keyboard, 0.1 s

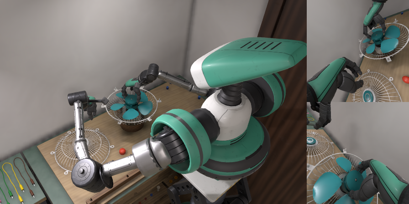R -76 955 1096, -2 100 -3, -86 0 51, 61, tips 15 9 125, 24 84 125, 6 84 125, -10 42 56, -22 42 50. L -251 925 930, 0 100 0, -1 0 -100, 13, tips 16 -33 124, 24 -61 126, 6 -61 125, -10 -41 66, -21 -40 59. Base. Camera 1159, 2 67 75, 100 -4 0

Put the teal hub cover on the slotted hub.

R> f2 x15
